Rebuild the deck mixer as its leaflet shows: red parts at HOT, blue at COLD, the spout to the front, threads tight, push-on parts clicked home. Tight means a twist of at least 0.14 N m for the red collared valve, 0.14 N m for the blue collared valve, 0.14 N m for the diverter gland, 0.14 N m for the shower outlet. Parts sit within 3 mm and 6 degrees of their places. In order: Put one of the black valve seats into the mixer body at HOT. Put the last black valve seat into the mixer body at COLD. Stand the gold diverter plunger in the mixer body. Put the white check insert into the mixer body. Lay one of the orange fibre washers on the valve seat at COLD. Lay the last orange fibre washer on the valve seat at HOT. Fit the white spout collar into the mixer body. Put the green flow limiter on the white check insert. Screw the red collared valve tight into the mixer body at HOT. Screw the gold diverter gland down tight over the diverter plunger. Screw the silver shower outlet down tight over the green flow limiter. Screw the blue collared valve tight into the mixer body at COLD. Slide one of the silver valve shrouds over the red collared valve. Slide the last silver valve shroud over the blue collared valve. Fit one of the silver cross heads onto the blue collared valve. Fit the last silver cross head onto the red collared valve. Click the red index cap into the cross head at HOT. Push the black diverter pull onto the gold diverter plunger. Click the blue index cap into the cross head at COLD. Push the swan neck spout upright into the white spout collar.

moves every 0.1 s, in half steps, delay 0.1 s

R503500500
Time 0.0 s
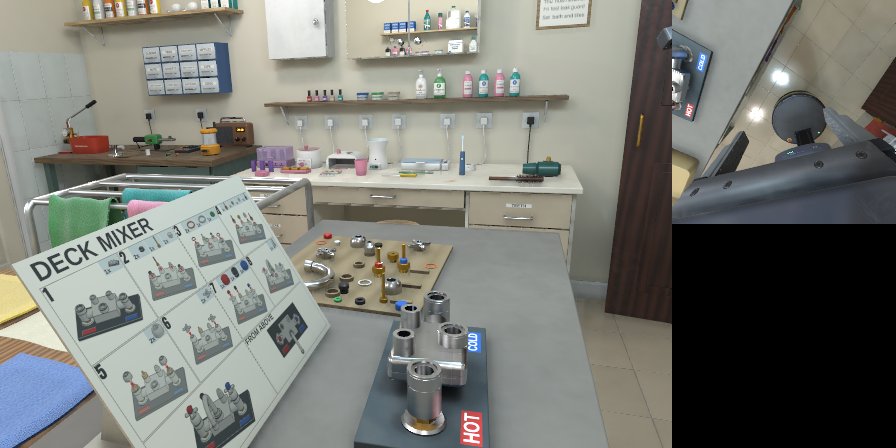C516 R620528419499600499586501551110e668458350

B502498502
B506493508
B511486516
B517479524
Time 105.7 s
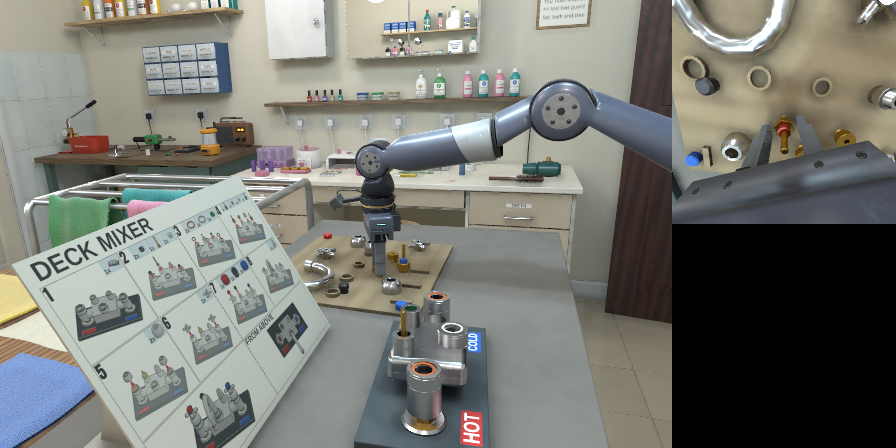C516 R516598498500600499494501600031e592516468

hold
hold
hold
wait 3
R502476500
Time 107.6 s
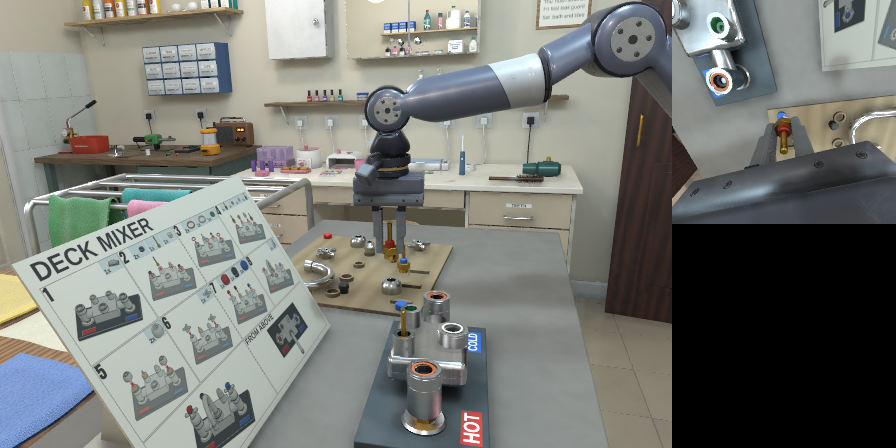C516 R518569445500600500400500504023e601490439

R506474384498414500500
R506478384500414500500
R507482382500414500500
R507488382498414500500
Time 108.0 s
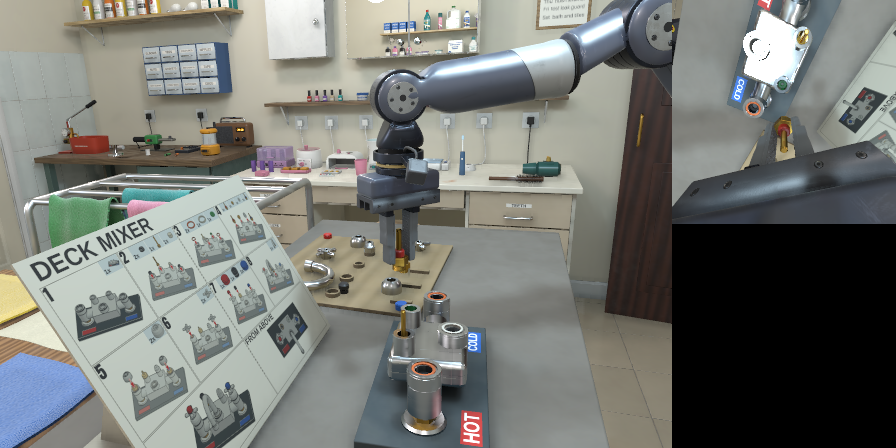C516 R519564419500600500419500442011e602489427

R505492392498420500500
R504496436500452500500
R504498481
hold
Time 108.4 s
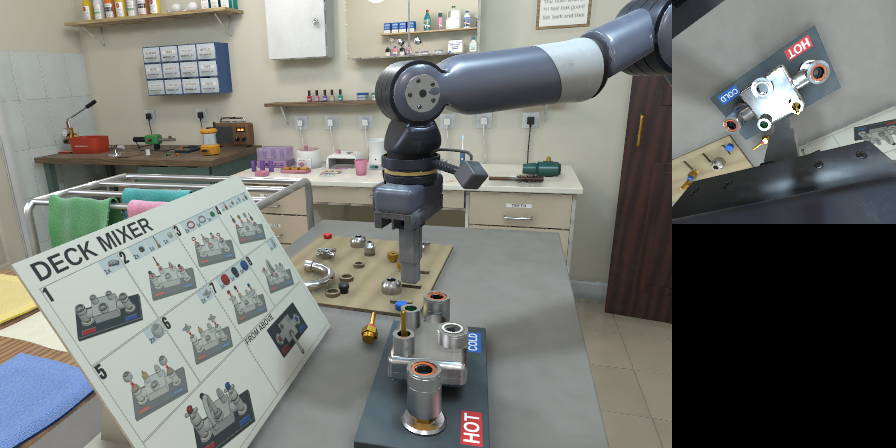C516 R520563401500600500453500412000e601491420

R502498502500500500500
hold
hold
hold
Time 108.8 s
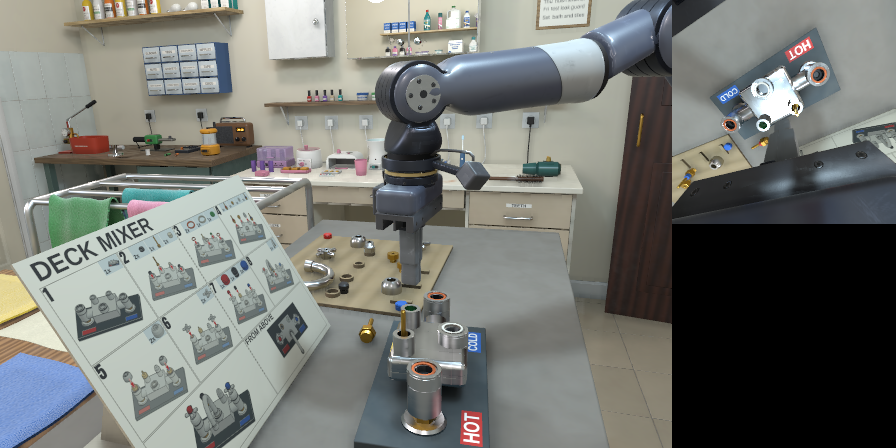C516 R520563401501600500453500412000e601491420

R500508518494518493540
R496520538488536482540
R488534560478554474540
R484542569469568470500
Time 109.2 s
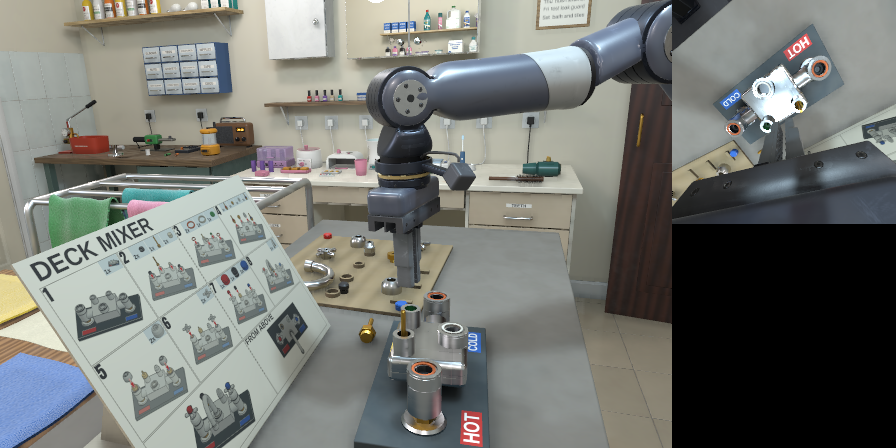C516 R519566406509599493438500422016e595498426

R481544574462574474500
R478544570458574478500
R476544571455576483500
R472546568455574489500
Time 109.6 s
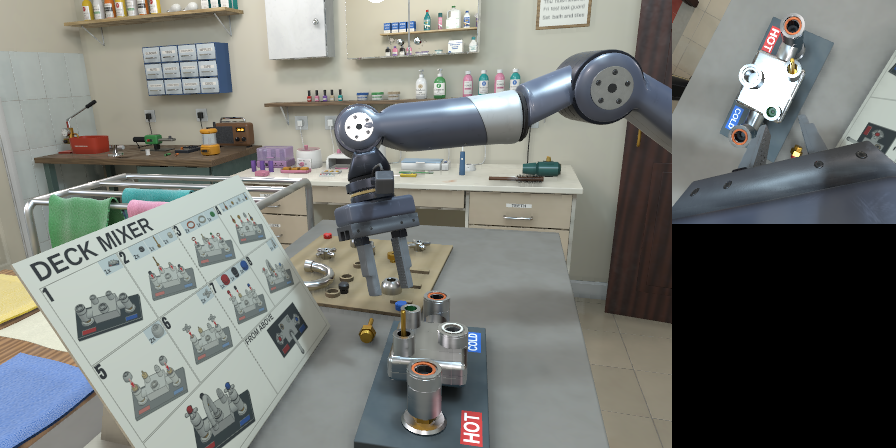C516 R514576422514589457406499467043e589510444

R471546564456572495500
R472550559459566501500
R482546541474542504500
R496538517
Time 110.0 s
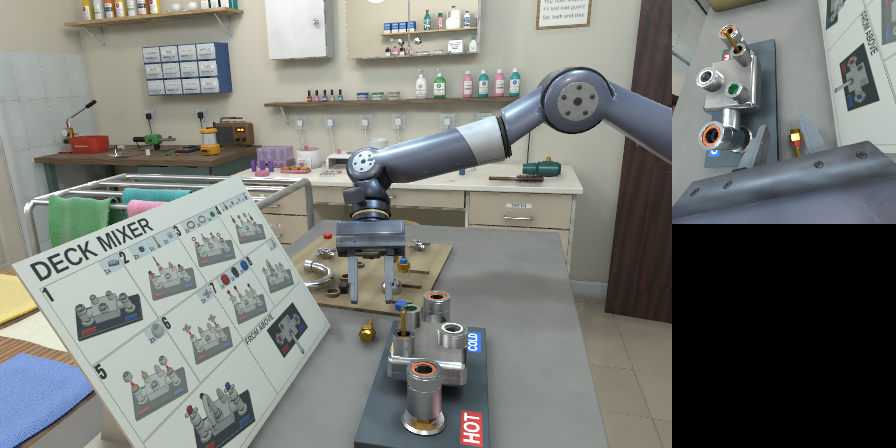C516 R507587435488571431402500517043e590513457

R500522502
hold
hold
hold
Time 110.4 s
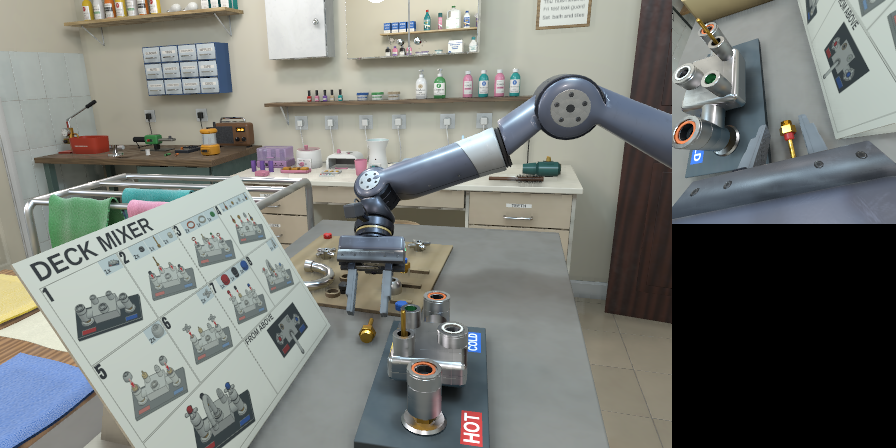C516 R507591436486570430402500520043e589514458

hold
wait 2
R502514498500502500497
R501530494500504500497
R501536494
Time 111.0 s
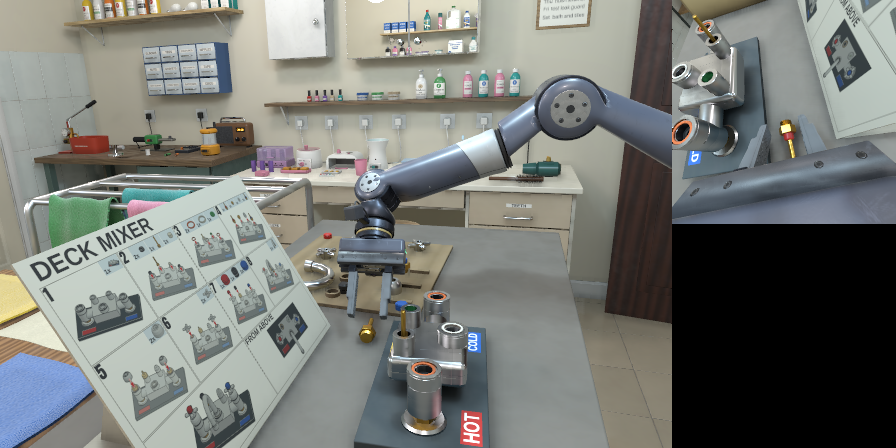C516 R506595435485570431402500521040e589515457

R502530498
R502522500
R502512502
R502506502
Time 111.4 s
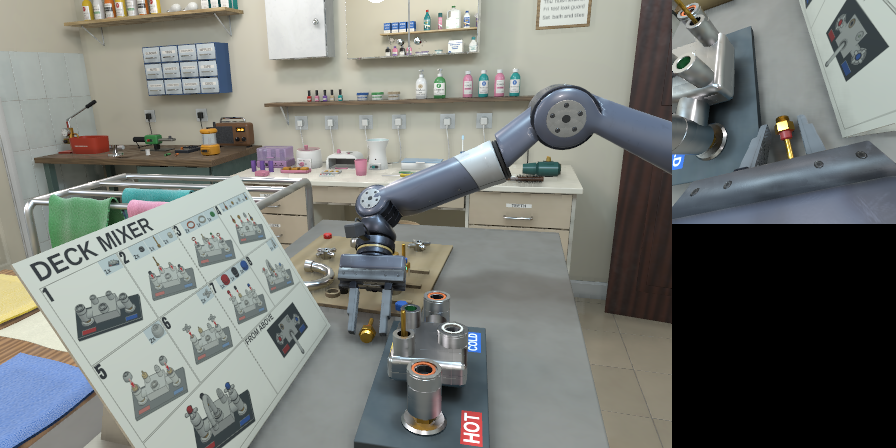C516 R506600435485570431402500521040e588518457

hold
R502498500
hold
R502498500500502500460
hold
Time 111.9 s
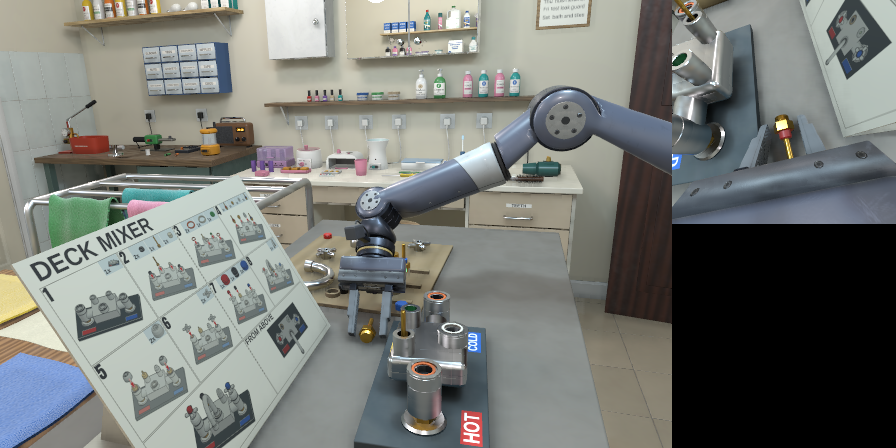C516 R506600435484570431402500522038e588518457

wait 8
R502498502
hold
hold
R502480502
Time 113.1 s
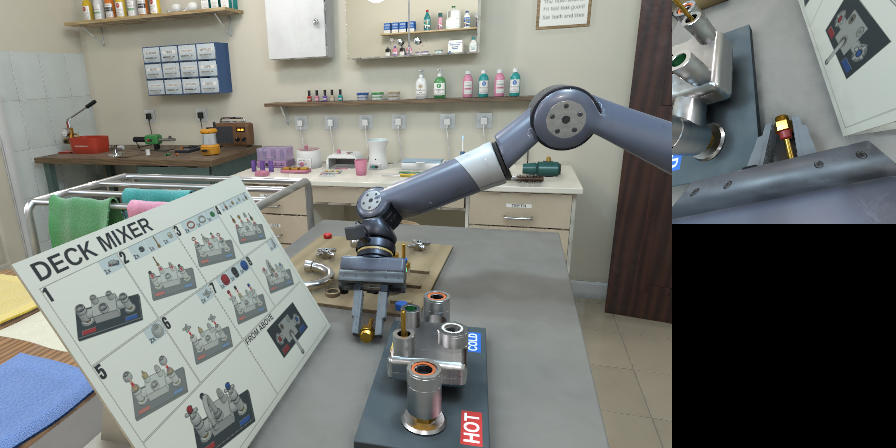C516 R506600435484570431403500522026e588518457

R503464503502498500500
R504464511520494496500
R506476519539488492500
R507486531551486491500
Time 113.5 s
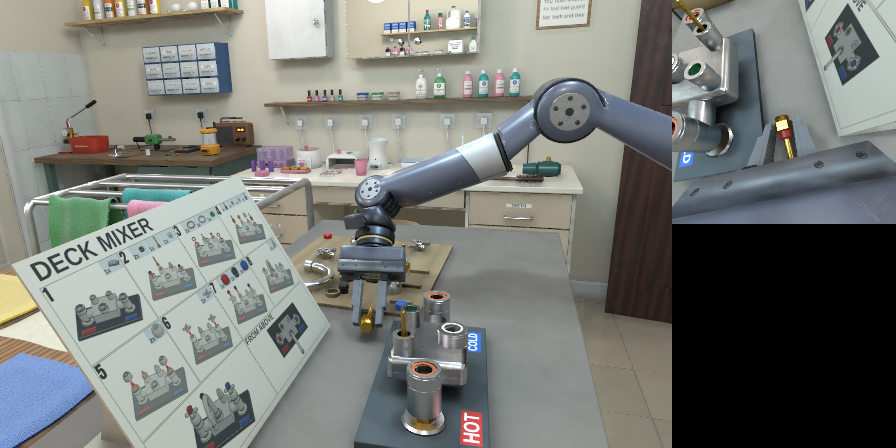C516 R507595437488577438402500519026e589514455

R507494543559484491500
R506498548562484493500
R504498548563484497500
R505498550563484499500
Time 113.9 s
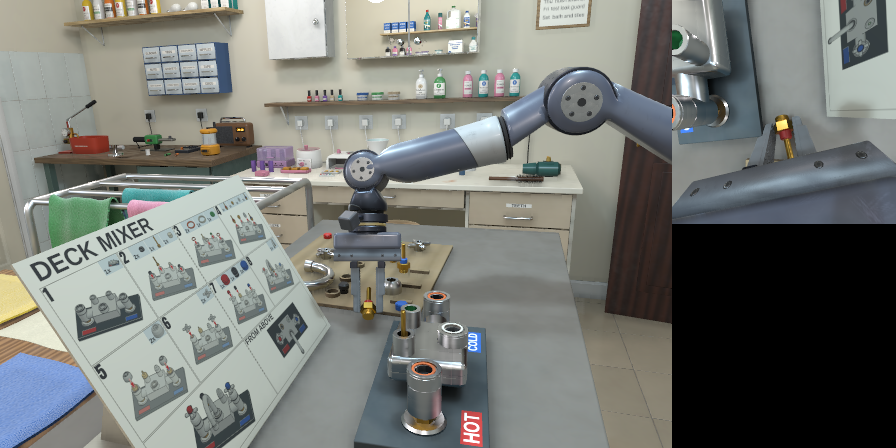C516 R508594445498597475400500508026e589511447

R505498550563482499500
R503498551564482501500
R502496549564484503500
R502496549564484504500
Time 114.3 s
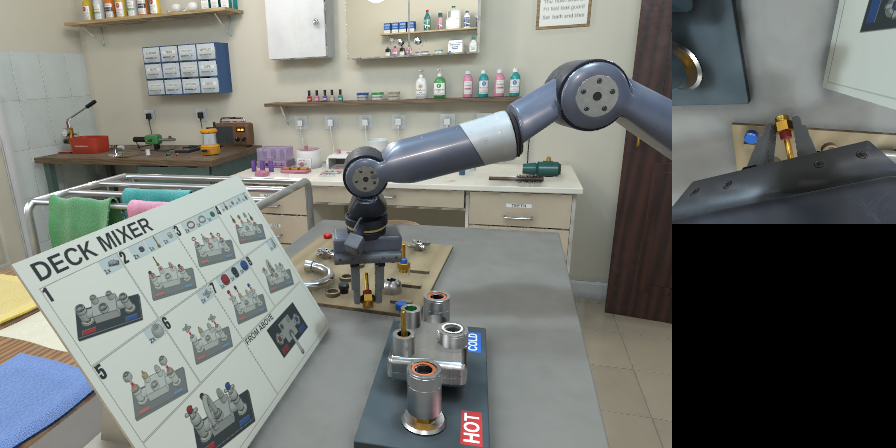C516 R508594456499598521400500495026e589508439

R500496547563484507500
R500498545559484508500
R501500541555484509500
R502510526534490507500
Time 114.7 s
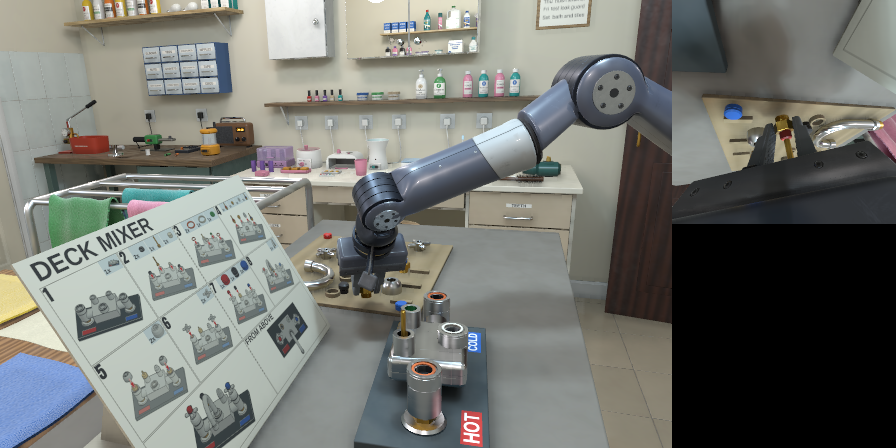C516 R508594466490578561401500483026e589509433

R502518510
R503518503502498500500
R502512502
R502506502500500500500
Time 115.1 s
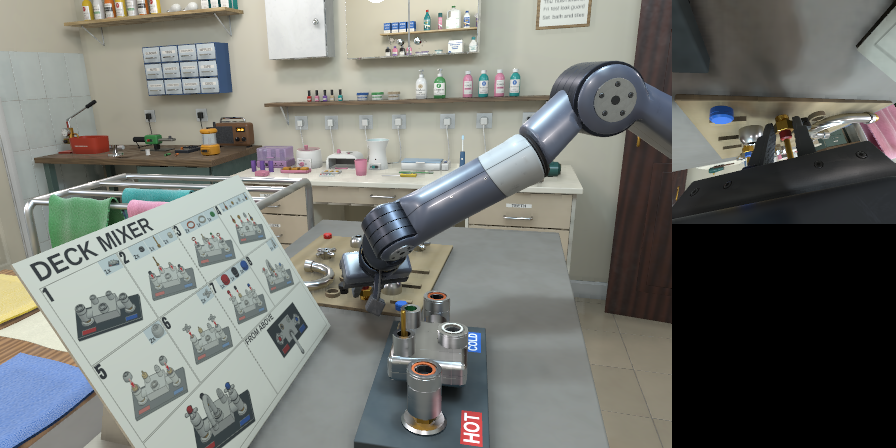C516 R508597469486571569402500480026e588511432

hold
hold
hold
R504498501500500500513
hold
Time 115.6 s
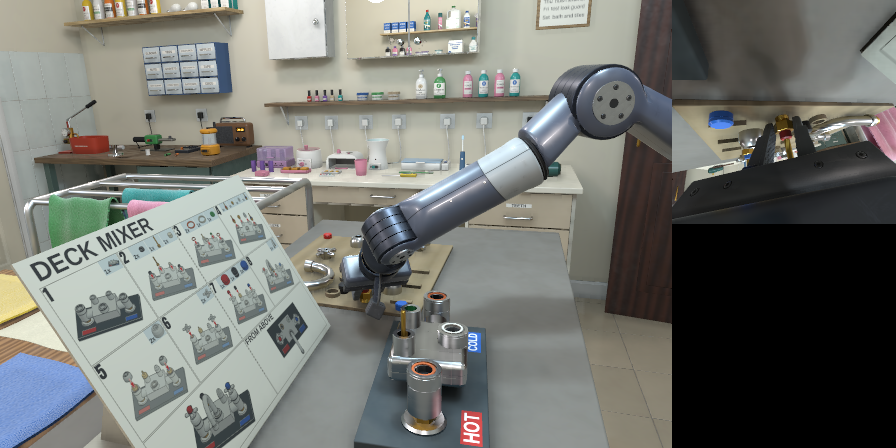C516 R508598469486571569402500480026e588511432

hold
hold
hold
hold
R502480502
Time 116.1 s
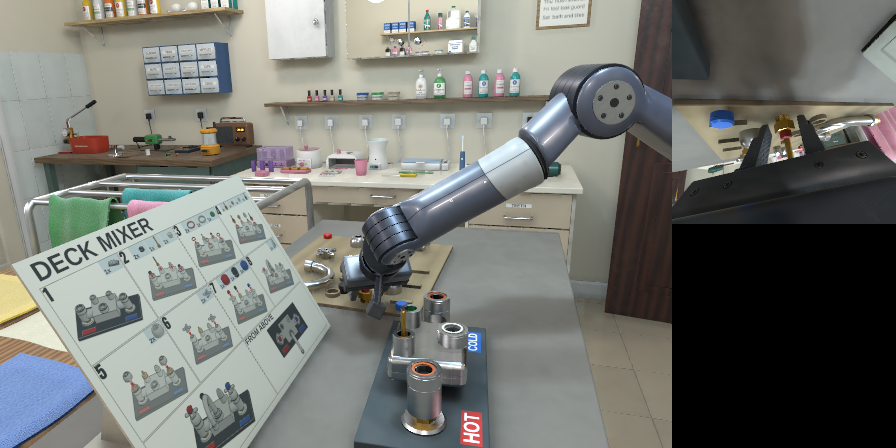C516 R508598469486571569402500480039e588511432

R500464500494496499500
R500460500469480490500
R500462498445462481500
R500460500435454475500
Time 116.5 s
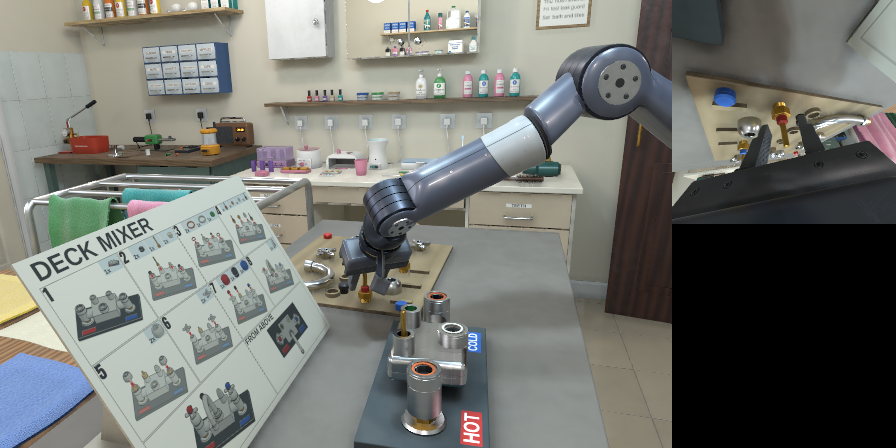C516 R507589468483588544408501462039e592501438

R502458498436452471500
R503460497444456469500
R504460499452462467500
R504476501464472475500
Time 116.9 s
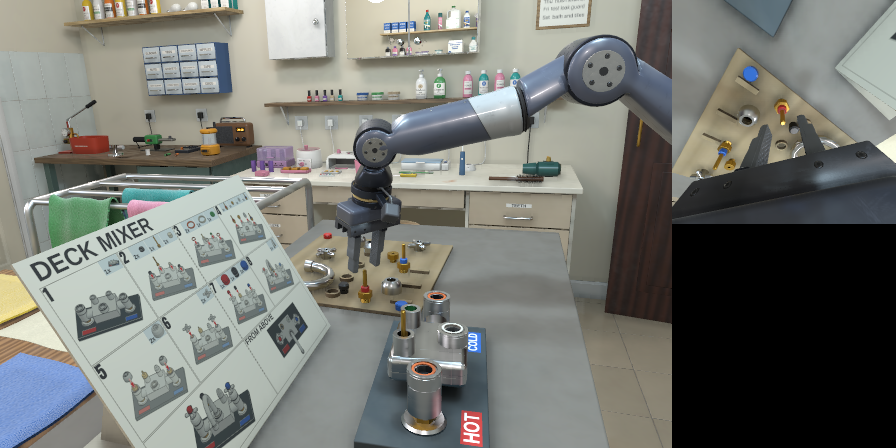C516 R507582468496600506422501437039e592505450

R504504501483486489500
R504512501
R504506501
hold
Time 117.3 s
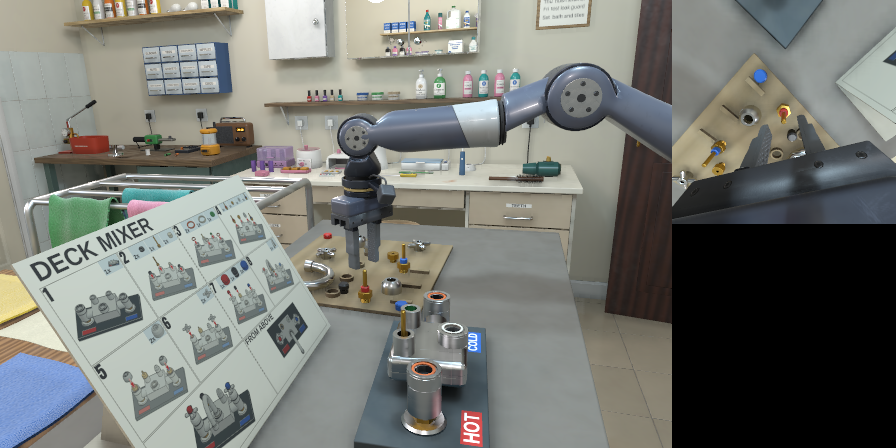C516 R508583468500600499426499432039e590510452

hold
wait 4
R502512500500504500497
R502528500500508500500
R502548500500508500500
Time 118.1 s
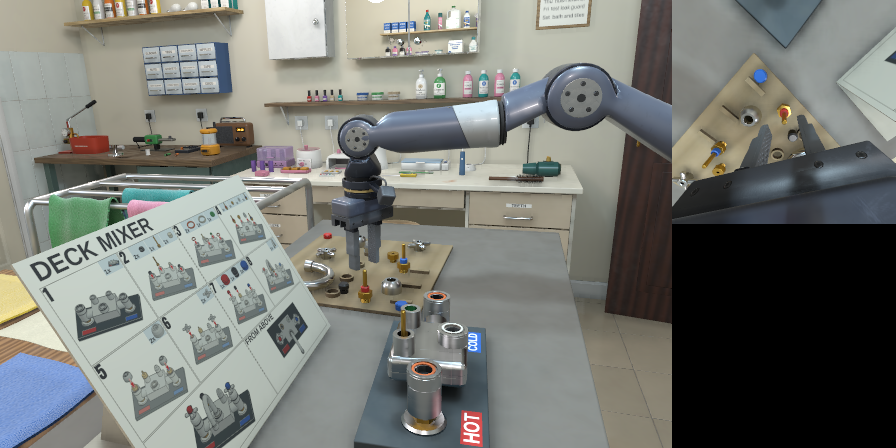C516 R508585468500600499425500434036e589511452

R502556500500506502500
R502548500500504502500
R502530502
R502518502
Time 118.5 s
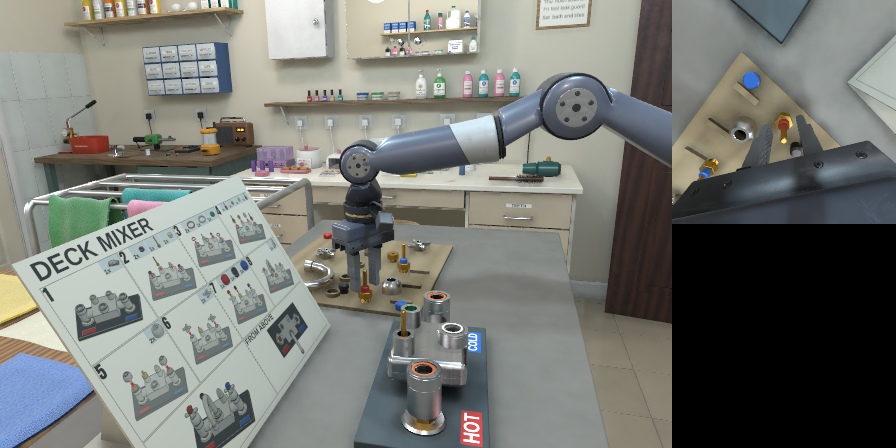C516 R508596468500600499422499437036e588515453

R502510502
R502504500
hold
hold
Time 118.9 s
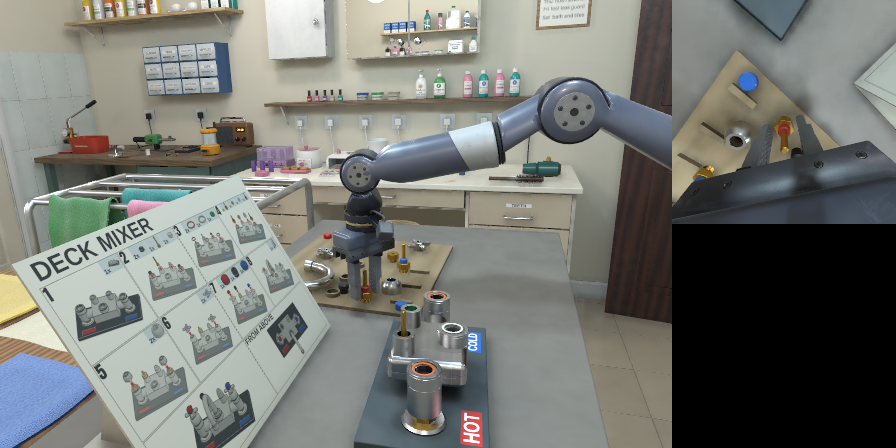C516 R508598468500600499422499437036e588515453

hold
R502498502500500500464
hold
hold
hold
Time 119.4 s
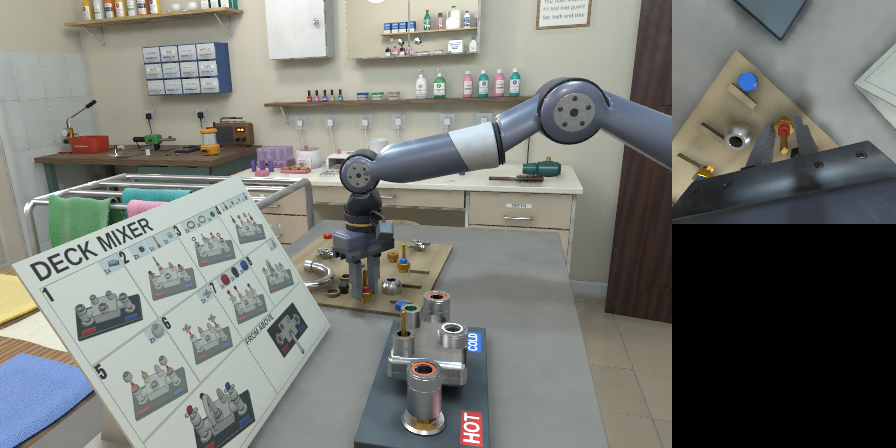C516 R508598468500600499422499437023e588515453

hold
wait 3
R502478500
R503456495500498500500
R506436470500488500500
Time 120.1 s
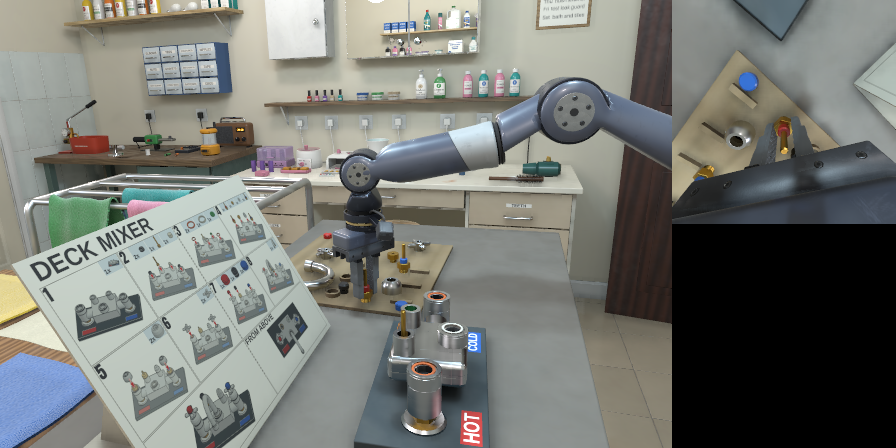C516 R508595468500600499422499437023e588513452

R512428440500476500500
R514426413500468500500
R517432398500466500500
R517440390500466500500
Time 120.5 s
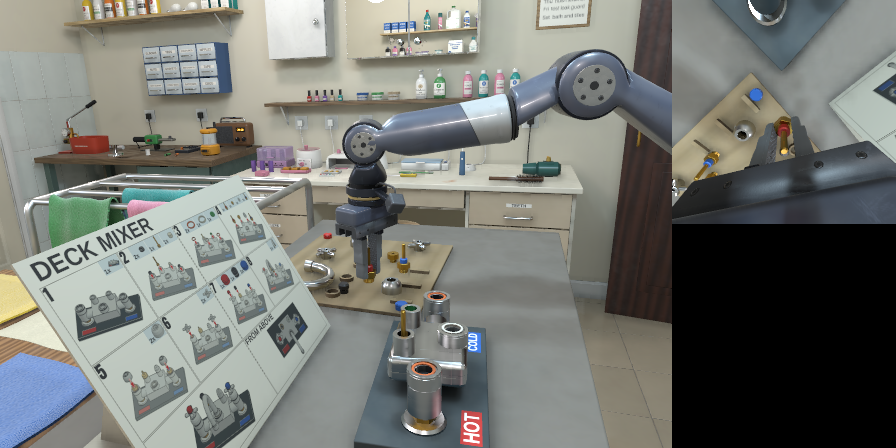C516 R510580453500600499436499424023e593502443

R517446390500466498500
R519450389498466498500
R519454388498466500500
R520458385500466500500
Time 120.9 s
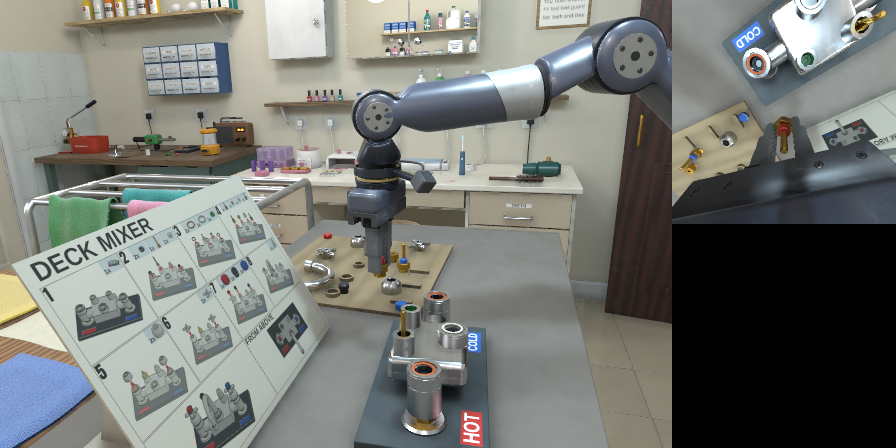C516 R513569429500600499458499409023e597494431

R518464384500466500500
R517472382498466500500
R519480381498466500500
R520494383500466500500
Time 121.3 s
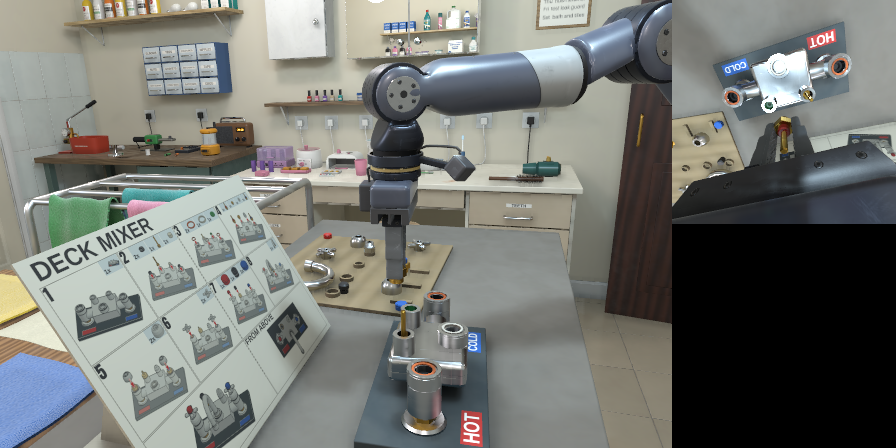C516 R517562399500600499486499401023e599494419

R520510393500470500500
R515532417498474500500
R511548445498482500500
R506548472498490500500
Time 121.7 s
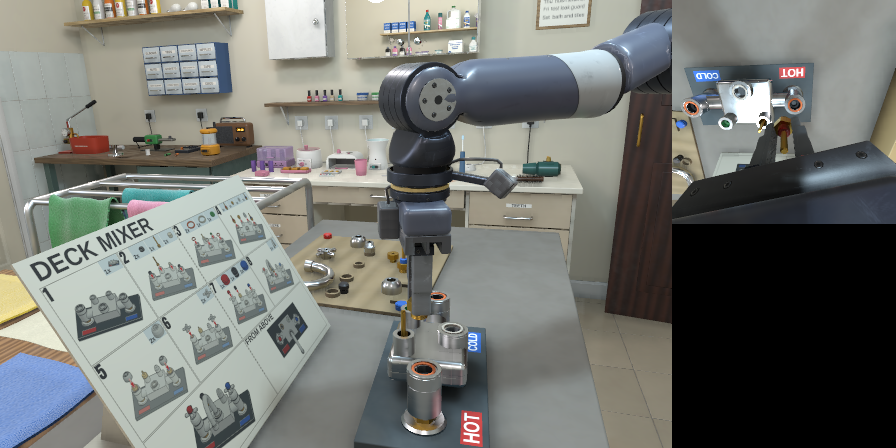C516 R520569380500600499505499400023e599498410

R504538491
R502520500
hold
hold
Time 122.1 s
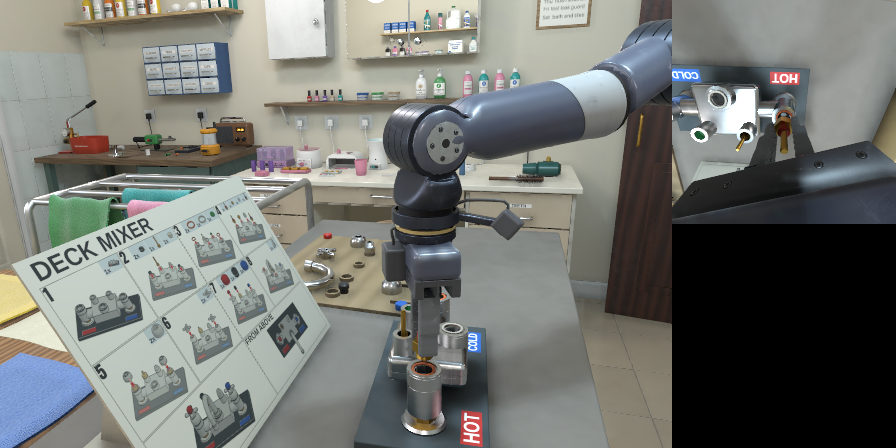C516 R520574379500600499507499400023e598500409

hold
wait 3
R504510501
R504522501
R502522502
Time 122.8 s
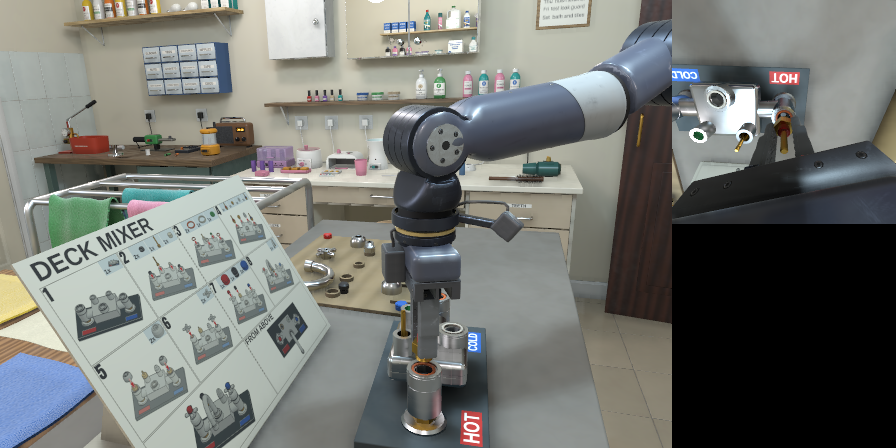C516 R521577379500600499507499400023e598500409

R502514502
R502506502
hold
hold
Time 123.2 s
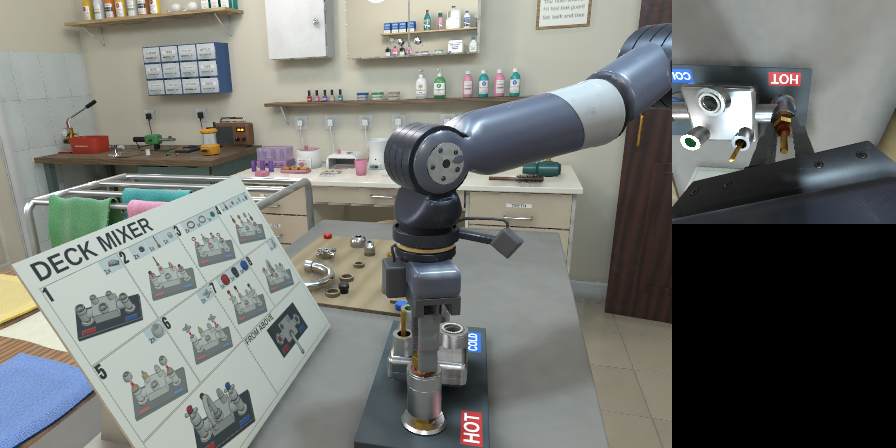C516 R520579379500600499507499400023e598500409

R502500502500546500500
R502500502500592500500
R502500502500608500500
R502498502500610500500
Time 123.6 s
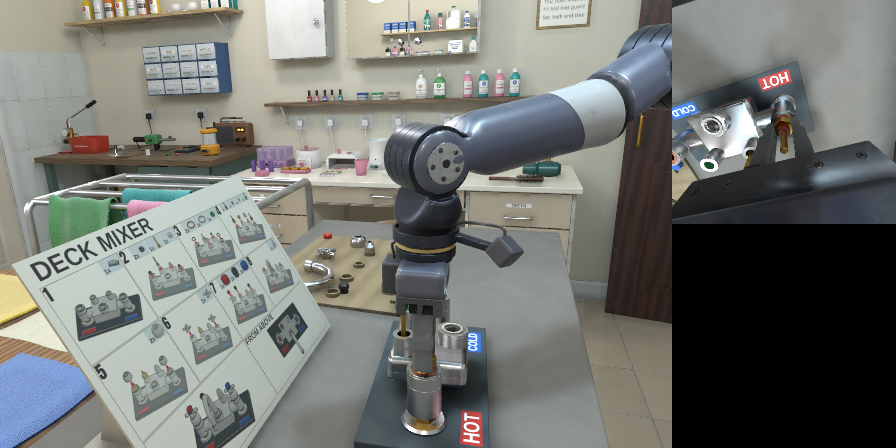C516 R520579379500600499454499411023e598500409

R502498502500610500500
R502498502500608500500
R502498502500610500500
R502498502500610500500
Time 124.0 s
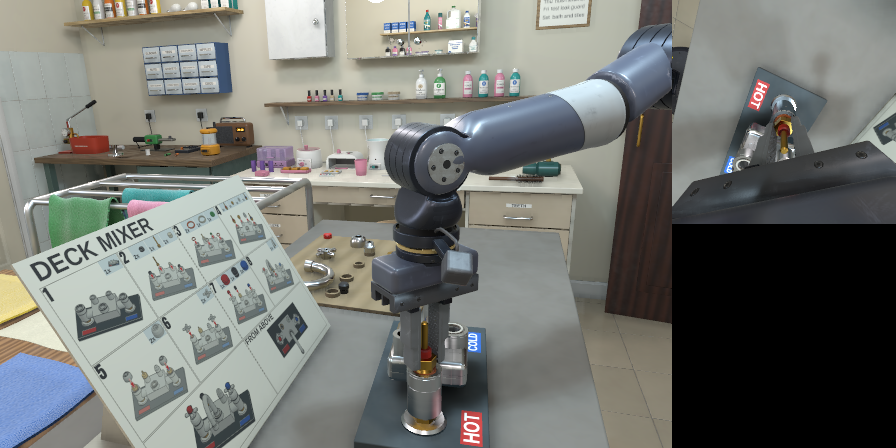C516 R521579379500600499403500474023e598500408

R502498502500610500500
R502498502500610500500
R502498502498610500500
R502498502498608500500
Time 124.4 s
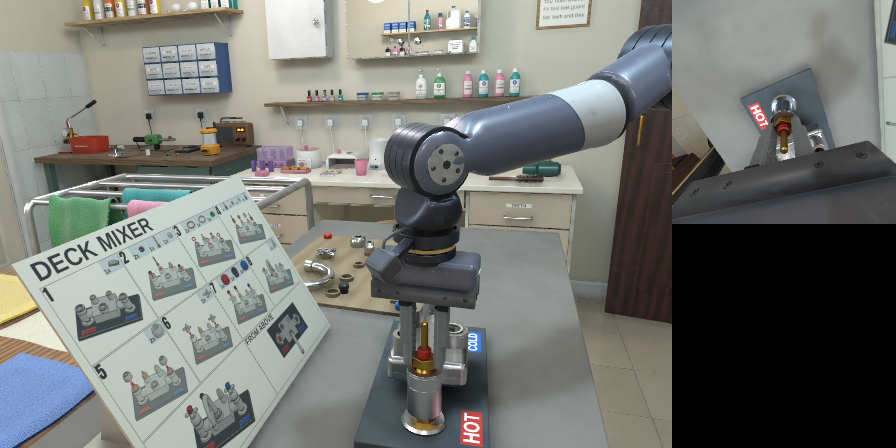C516 R521579379500600499416500554023e598501408

R502498502500608500500
R502498502500610500500
R502498502500612500500
R502498502500610500500
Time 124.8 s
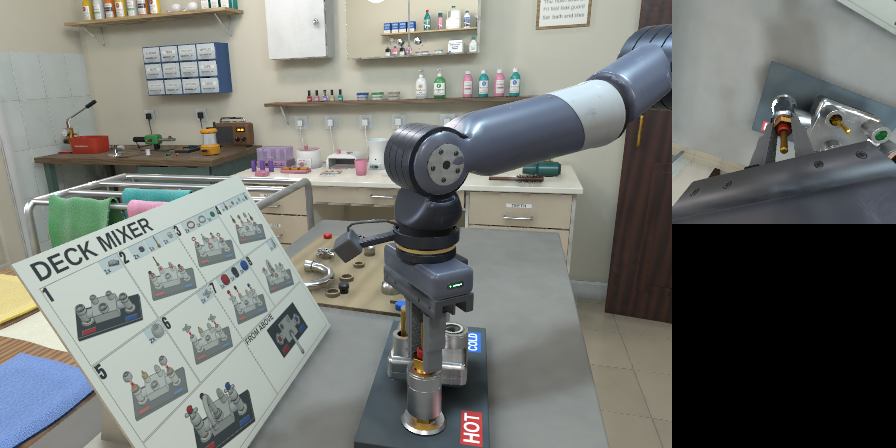C516 R521579379500600500483501598023e598501408

R502498502500610500500
R502498502500610500500
R502498502500610500500
R502498502500610500500
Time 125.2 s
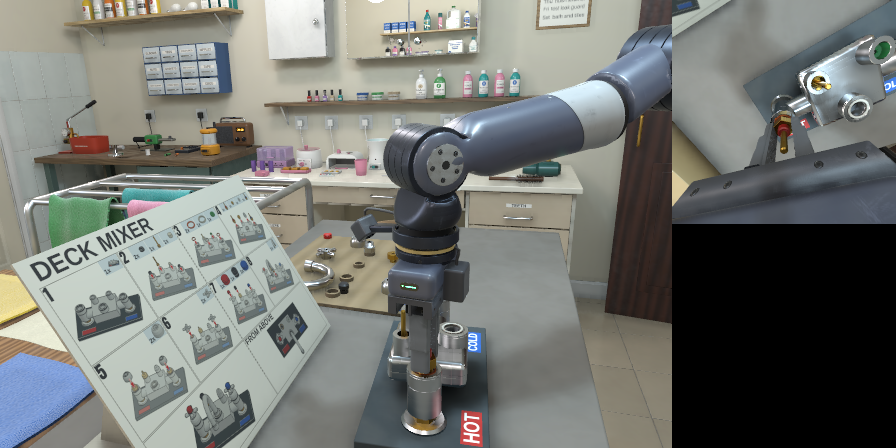C516 R521579379501600499561500579023e598501408

R502498502500610500500
R502498502500610500500
R502498502500610500500
R503498503500610502500
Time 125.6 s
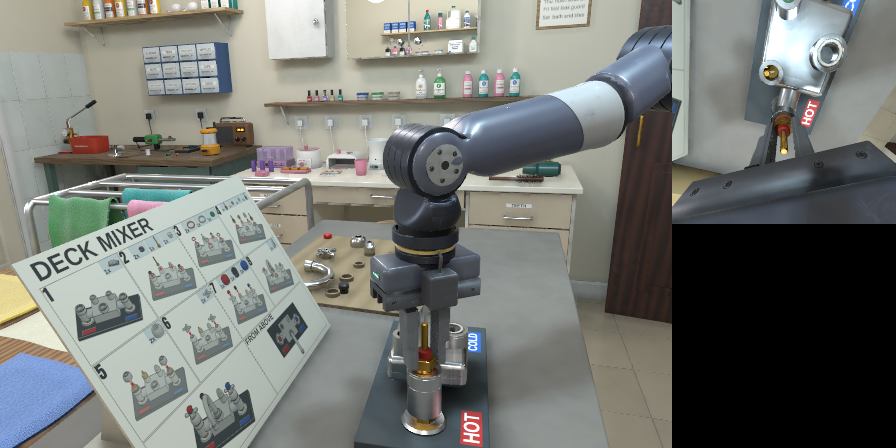C516 R521579379501600499600499508023e598501408

R503498503500610502500
R503498503500610500500
R502498502500610500500
R502498502500602500500
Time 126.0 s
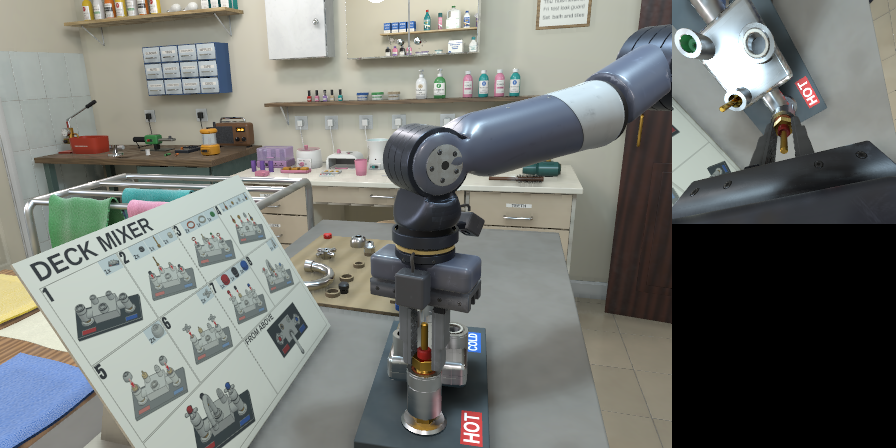C516 R520579379501600499574499433023e598501408

R502498502500564500500
R502498502500524500500
hold
hold
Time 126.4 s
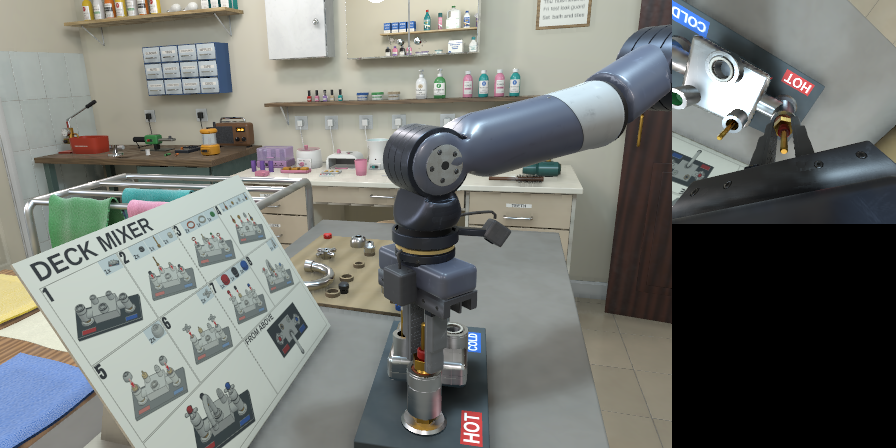C516 R520579379501600499551499414023e598501408

R502498502500500500512
hold
hold
hold
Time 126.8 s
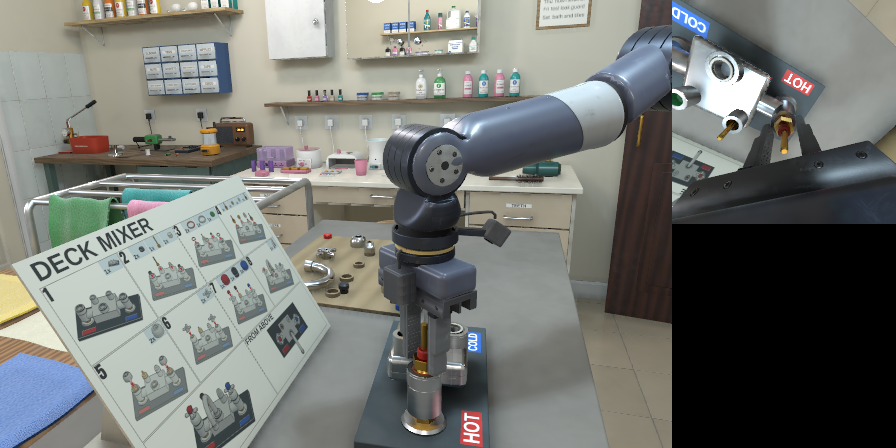C516 R520579379501600499551499414035e597501408

R502498502500490500500
R502498502500450500500
R502498502500408500500
R504498501500388500500
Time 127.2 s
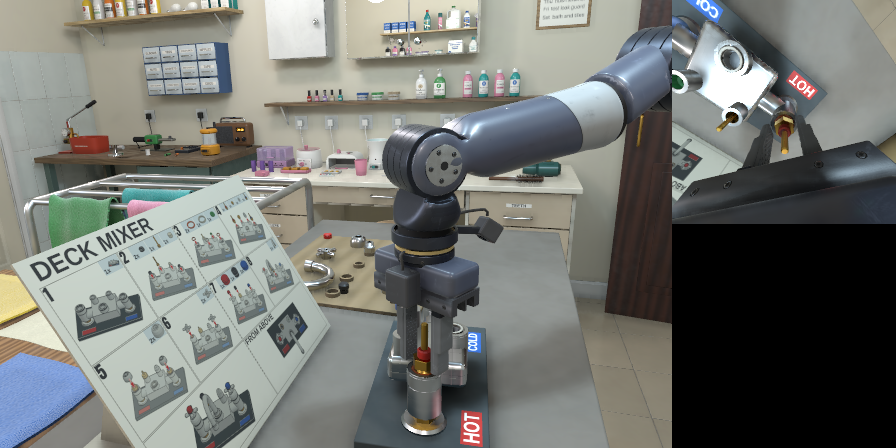C516 R520579379501600499579499438035e597501408

R504498501500386500500
R502498502498386500500
R502498502498384500500
R502498502500384502500
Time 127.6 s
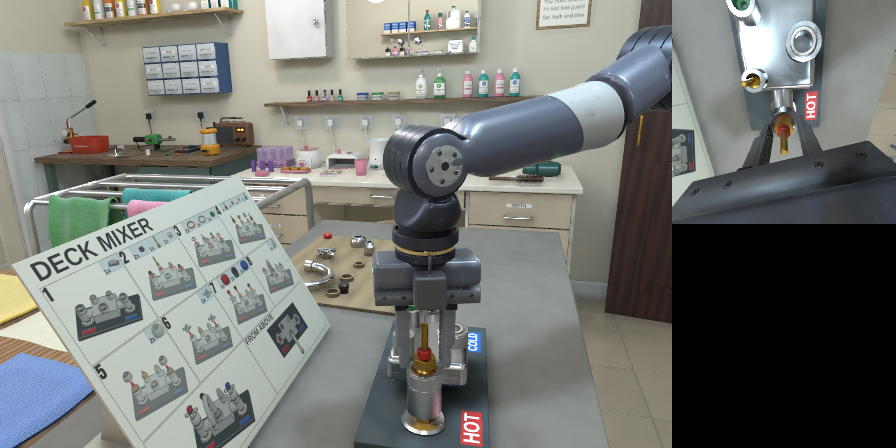C516 R521579379501600499598499520035e598501409

R502498500500384502500
R502498500500384500500
R502498502500386500500
R502498502500386500500
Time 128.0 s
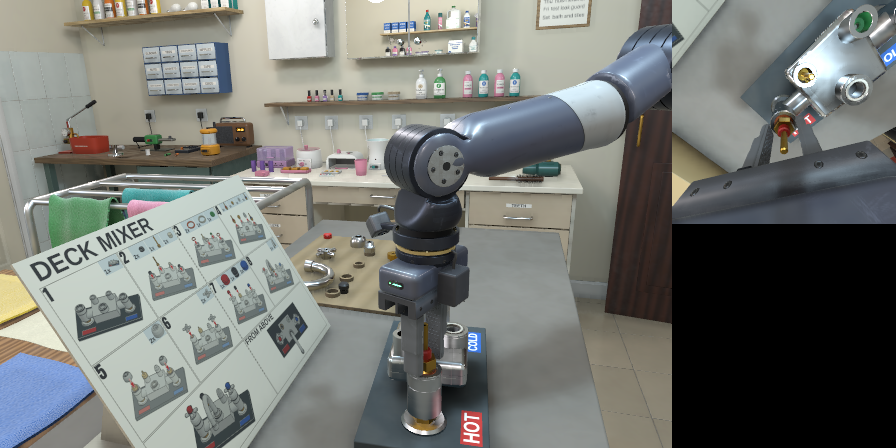C516 R520579379500600499548501588035e598501408

R502498502500384500500
R502498502500384500500
R502498502500386500500
R502498502500386500500
